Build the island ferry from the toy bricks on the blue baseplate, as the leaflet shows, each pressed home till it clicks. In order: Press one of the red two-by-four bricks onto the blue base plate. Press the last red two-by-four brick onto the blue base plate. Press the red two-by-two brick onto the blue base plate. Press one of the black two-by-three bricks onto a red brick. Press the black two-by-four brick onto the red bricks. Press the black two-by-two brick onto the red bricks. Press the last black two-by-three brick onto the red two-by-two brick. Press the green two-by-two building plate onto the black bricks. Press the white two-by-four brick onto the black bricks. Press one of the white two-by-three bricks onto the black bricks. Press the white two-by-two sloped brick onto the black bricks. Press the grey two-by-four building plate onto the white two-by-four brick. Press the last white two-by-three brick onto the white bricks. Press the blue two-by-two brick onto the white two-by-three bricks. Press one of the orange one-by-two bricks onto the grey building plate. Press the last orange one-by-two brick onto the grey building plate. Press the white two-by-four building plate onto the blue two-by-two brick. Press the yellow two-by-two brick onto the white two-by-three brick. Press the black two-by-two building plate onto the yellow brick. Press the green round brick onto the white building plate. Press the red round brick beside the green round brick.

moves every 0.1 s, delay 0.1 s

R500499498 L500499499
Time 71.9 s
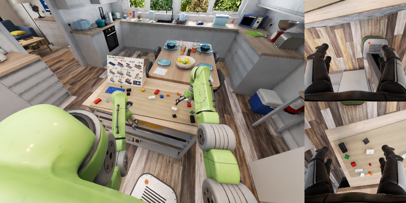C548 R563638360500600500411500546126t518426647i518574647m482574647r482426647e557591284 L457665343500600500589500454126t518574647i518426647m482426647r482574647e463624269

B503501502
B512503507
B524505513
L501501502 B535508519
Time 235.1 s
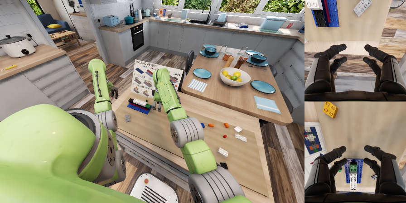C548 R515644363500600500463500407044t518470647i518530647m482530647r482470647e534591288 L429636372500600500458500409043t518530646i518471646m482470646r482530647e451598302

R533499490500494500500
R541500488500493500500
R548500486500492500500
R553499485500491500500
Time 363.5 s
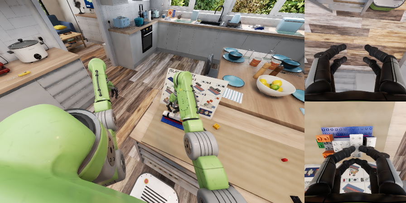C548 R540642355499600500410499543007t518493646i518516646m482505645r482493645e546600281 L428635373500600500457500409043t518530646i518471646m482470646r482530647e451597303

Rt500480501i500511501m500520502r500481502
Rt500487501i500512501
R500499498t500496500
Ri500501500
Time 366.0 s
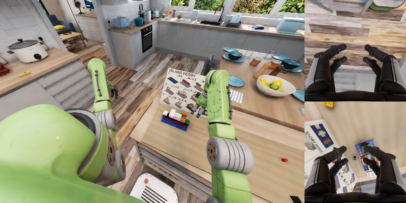C548 R576634344499600500436500424041t518472646i518528647m482529647r482472647e561590270 L428635372500600500458500409043t518530646i518471646m482470646r482530647e451597302

R533500488500465500500e514500497
R533504488500465500500e514501497
R533507489500466500500e514503496
R533513489500466499500e513507496
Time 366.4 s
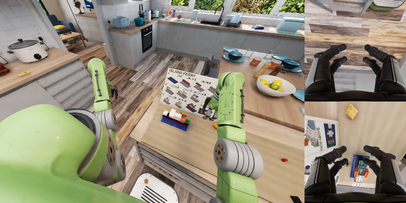C548 R590635339499600500479500402041t518472646i518528647m482529647r482472647e567591268 L428635372500600500458500409043t518530646i518471646m482470646r482530647e451597302

R533518489501466499500e513508496
R532524488500467500500e513512495 Le500499501
R530527489500469500500
R526530490500474499500
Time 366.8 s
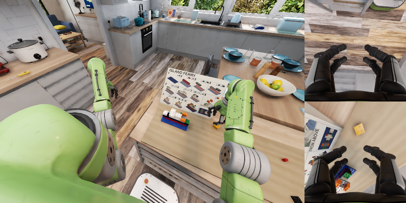C548 R605644335499600499531500405041t518472646i518528647m482529647r482472647e574594266 L428634372500600500458500409043t518530646i518471646m482470646r482530647e450596302

R521528492501479499500
R515524494501484500500
R510518495501488500500
R506511497
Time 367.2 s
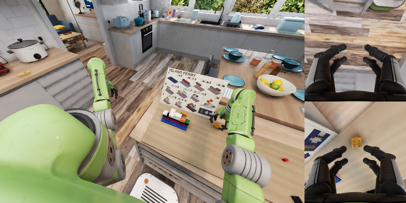C548 R611653333499600500553500415041t518472646i518528647m482529647r482472647e576598264 L428634372500600500458500409043t518530646i518471646m482470646r482530647e450596302

R503507498500498499500
hold
hold
hold
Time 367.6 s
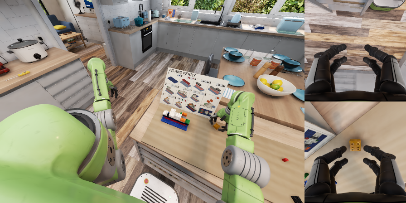C548 R612656333500600500556500417041t518472646i518528647m482529647r482472647e576599264 L428634372500600500458500409043t518530646i518471646m482470646r482530647e450596302

hold
R499500498
R499501497501499501500
R499503497
R499506497
R499508498
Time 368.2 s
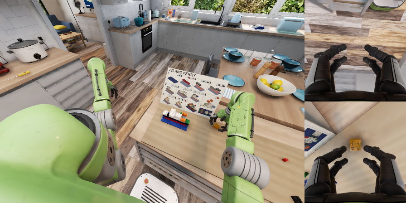C548 R612656332500600500556501417041t518472646i518528647m482529647r482472647e576600263 L428634372500600500458500409043t518530646i518471646m482470646r482530647e450596302

R500509498
R500509498
R500509498t500502500i500497500m500497500r500503500
R500507499t500508500i500492500m500491500r500508500
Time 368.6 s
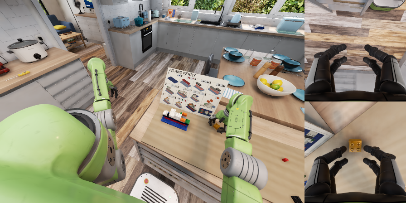C548 R612660332499600500556501417041t518472646i518528647m482529647r482472647e576602263 L428634372500600500458500409043t518530646i518471646m482470646r482530647e450596302

Rt500511500i500488500m500488500r500512500
R500501499t500503501i500498500m500498500r500502500
Rt500507498i500488496m500489496r500511496
Rt500517492i500473487m500476488r500524488
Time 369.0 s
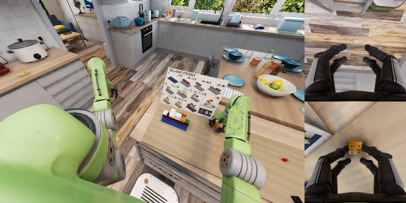C548 R611662332499600501556501417029t518478647i518523647m482520647r482480647e576603263 L428634372500600500458500409043t518530646i518471646m482470646r482530647e450596302

Rt500526486i500461478m500465480r500535480
Ri500462480m500475486r500525486
Rt500528487i500461480m500478489r500521489
hold
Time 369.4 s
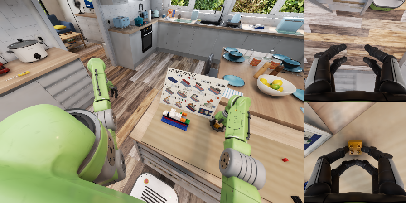C548 R611662332499600500556501417025t518480645i518521645m482505640r482495640e576603263 L428634372500600500458500409043t518530646i518471646m482470646r482530647e450596302

Rm500479488r500522488
hold
hold
R500496498t500526488i500461480r500521487
R498492499
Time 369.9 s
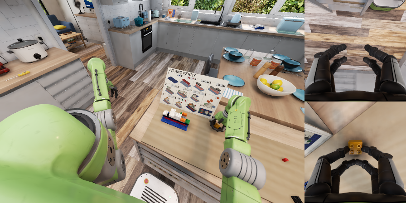C548 R611662332499600500556501417025t518480645i518521646m482505641r482495641e576603263 L428634372500600500458500409043t518530646i518471646m482470646r482530647e450596302

R493486500500498500500t500525489i500462481m500480488r500520488
R487479501500497500500
R480471501500495500500
R473465502500494500500
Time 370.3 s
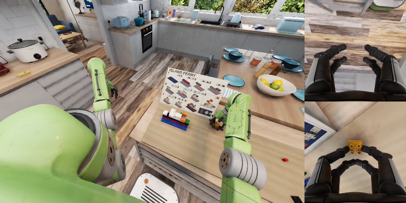C548 R608656332500600501558501419025t518480646i518521646m482505641r482495641e573600263 L428634372500600500458500409043t518530646i518471646m482470646r482530647e450596302

R464462504500492500500
R458461505500490500500i500463482m500481489r500519489e483483503
R454465506499489500500e482488504
R452471506499489500500e482489505
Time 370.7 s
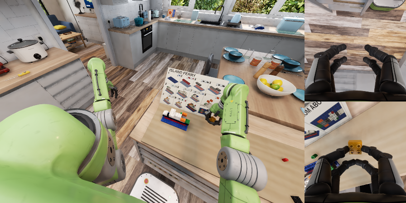C548 R595643334500600501567501425025t518480646i518521646m482505641r482495641e568595262 L428635372500600500458500409043t518530646i518471646m482470646r482530647e450596303

R451480506499488501500t500525489e482493505
R451486506500488501500i500464482m500482489e482496505
R452494506500489501500t500524489e482500505
R452497506500489500500e481499505
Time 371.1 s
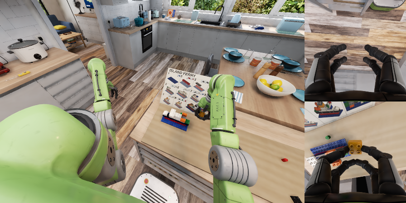C548 R572634338500600501579500439025t518480646i518521646m482505641r482495641e559593264 L428635372500600500458500409043t518530646i518471646m482470646r482530647e451596302

R454500505499489500500e482500506
R457502504500490501500
R463505504500492501500
R471507503500493501500
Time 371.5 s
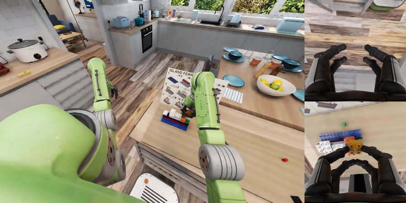C548 R556634340500600500587500450025t518480646i518521646m482505641r482495641e553592266 L428635372500600500458500409043t518530646i518471646m482470646r482530647e451596302

R479509501500495500500
R486509500501496500500
R492509500
R497507499
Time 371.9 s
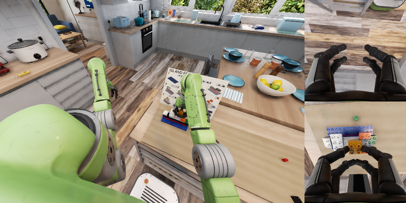C548 R546637341501600500590499457025t518480646i518521646m482505641r482495641e549595267 L428635372500600500458500409043t518530646i518471646m482470646r482530647e451596302

R500504499500500501500
hold
R500500498
R500500498
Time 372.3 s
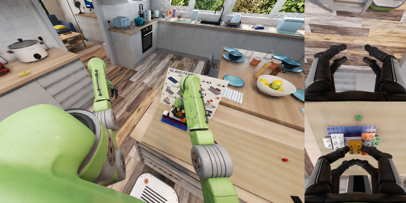C548 R545639342500600500591500457025t518480646i518521646m482505641r482495641e549596267 L428635372500600500458500409043t518530646i518471646m482470646r482530647e451596302

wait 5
R501500498
hold
R502501498
R502501498
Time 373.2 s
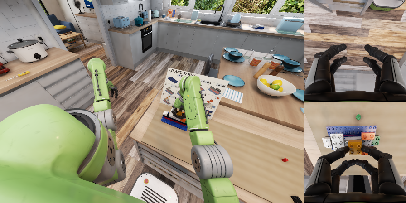C548 R546640342500600500591500457025t518480646i518521646m482505641r482495641e549597267 L428635372500600500458500409043t518530646i518471646m482470646r482530647e451596302

R501501497
R501501498
R501501498
R501501499
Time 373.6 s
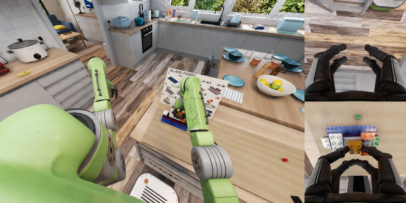C548 R546641341500600500591500457025t518480646i518521646m482505641r482495641e549597266 L428635372500600500458500409043t518530646i518471646m482470646r482530647e451596302

R500500498
R500500498
hold
hold
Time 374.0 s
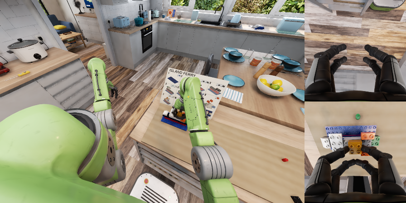C548 R546641341500600500591500457025t518480646i518521646m482505641r482495641e549597266 L428635372500600500458500409043t518530646i518471646m482470646r482530647e451596302

R501500499
hold
hold
R500500499
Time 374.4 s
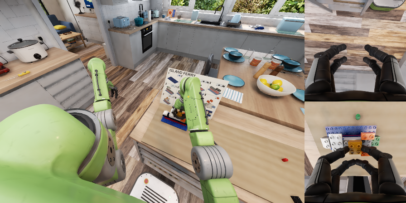C548 R546641341500600500591500458025t518480646i518521646m482505641r482495641e549598266 L428635372500600500458500409043t518530646i518471646m482470646r482530647e451596302

R500502499
R500503498
R500506498
R500509498
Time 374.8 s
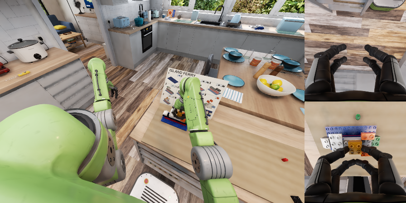C548 R546641342500600501591501458025t518480645i518521646m482505641r482495641e549598266 L428635373500600500458500409043t518530646i518471646m482470646r482530647e451596303

R501512498
R501513498
R501512498
Rt500525489i500462481m500480488r500520488
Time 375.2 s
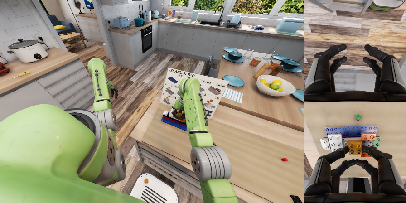C548 R546643342500600502590501457025t518480645i518521645m482505641r482495641e550599267 L428635373500600500458500409043t518530646i518471646m482470646r482530647e451596304

hold
hold
R501508498t500513496i500479493m500489495r500511495
R501504498t501500500i500499500m500499500r500501500
R501502498t500499500i500501500m500501500r500499500
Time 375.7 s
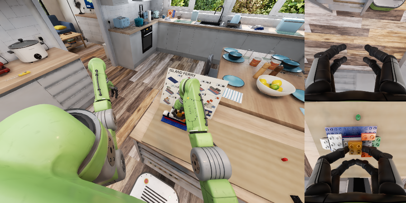C548 R546642342500600502590501457026t518480646i518521646m482505642r482494642e550599267 L428635373500600500458500409043t518530646i518471646m482470646r482530647e451596304

R501501498t500499500i500501500m500501500r500499500
R500499498t500499500i500501500m500501500r500499500
Rt500498500i500501500m500502500r500498500
Rt500492500i500507500m500514502r500486502
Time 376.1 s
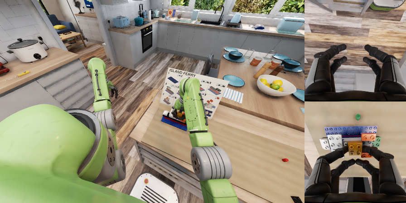C548 R546643341500600500591500458031t518478646i518524646m482507642r482492642e549599266 L428635372500600500457500409043t518530646i518471646m482470646r482530647e451596302

Rt500492500m500517503r500483503
Rt500496500i500504500m500516503r500485503
Rt500499501i500500501m500510502r500491502
Rr500495501
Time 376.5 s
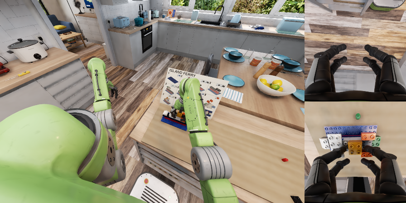C548 R546643341500600500591500457042t518472646i518530646m482524646r482476645e549599266 L428635372500600500458500409043t518530646i518471646m482470646r482530647e451596302

Ri500499500m500503501r500497501
Rt500499501
R501497498t500498501
R501493498r500499500
R501488499
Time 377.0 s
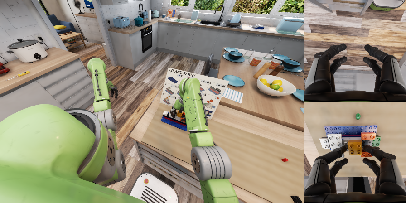C548 R546642341500600500590500457041t518472647i518529646m482528647r482472647e549598266 L428635372500600500458500409043t518530646i518471646m482470646r482530647e451596302

R503484499t500501500
R508482498500501500500
R515483496500503500500
R524484495500505500500
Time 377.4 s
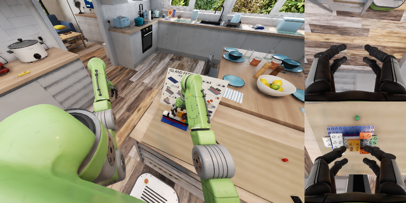C548 R547637341500600500590500457042t518471647i518529646m482528647r482471646e550595266 L428635372500600500458500409043t518530646i518471646m482470646r482530647e451596302

R532487494500507500500t500503499i500498500m500498500r500503500
R541491492500508500500t500505499i500495499m500495499r500505499
R547496489500510500500t500502500i500498500m500498500r500502500
R551499486500511500500t500503499i500496499m500496499r500504499
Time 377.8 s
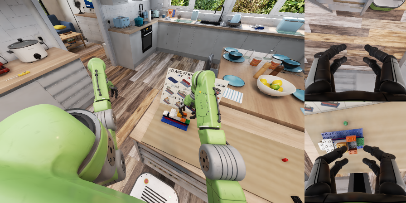C548 R560631339499600500586501449037t518474646i518527646m482526646r482474646e555591265 L428635372500600500458500409043t518530646i518471646m482470646r482530647e451596302

R552500484500511499500t500499500i500500501m500501500r500499500
R553499483500511499500
R552500481499511499500r500498501
R552499478499511500500i500501500
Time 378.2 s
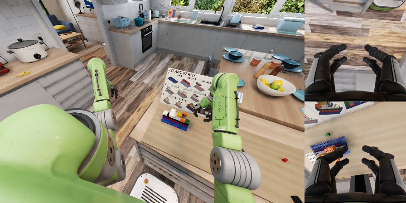C548 R580631334500600501577501436035t518475646i518525647m482525646r482475646e563591262 L428635372500600500458500409043t518530646i518471646m482470646r482530647e451596302

R551499476500511500500
R550500474500512499500
R548500472500512499500
R547499469500511500500
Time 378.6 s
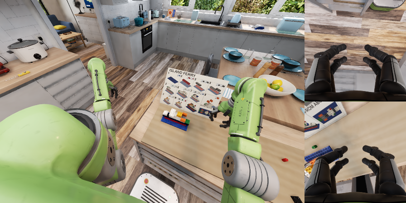C548 R601631325499600500566501425036t518474646i518526647m482526646r482474647e570591257 L428635372500600500458500409043t518530646i518471646m482470646r482530647e450596302

R546499467500511500500
R544500465499511499500
R542500464499512499500
R540500462500512499500
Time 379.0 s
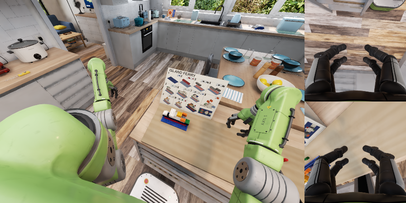C548 R620631312499600500553501415036t518474646i518526647m482526646r482474647e577591252 L428635372500600500458500409043t518530646i518471646m482470646r482530647e450596303

R539500460500511500500
R537500458500511500500
R536499457499511500500
R534500456499511499500
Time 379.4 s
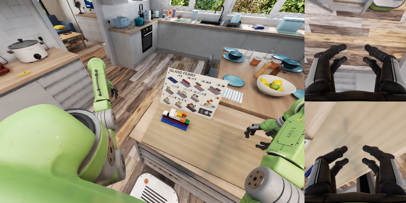C548 R636631296499600501538501408036t518474646i518526647m482526646r482474647e583591245 L428635373500600500458500409043t518530646i518471646m482470646r482530647e450596303

R533501454499511499500
R530505453500511500500
R528508452500512500500
R526514451499512499500
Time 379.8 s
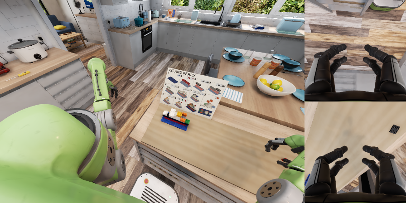C548 R650632278499600501523501403036t518474646i518526647m482526646r482474647e587592239 L428635373500600500458500409043t518530646i518471646m482470646r482530647e450596303

R525520450499511499500
R523527451500510500500
R520530454500510500500
R516532459499509499500
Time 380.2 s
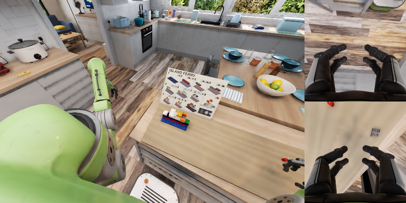C548 R660640258499600501507501400036t518474646i518526647m482526646r482474647e591597231 L428635373500600500458500409043t518530646i518471646m482470646r482530647e450596303

R512529466499508499500
R509524474500506499500
R506519482500504499500
R503513489
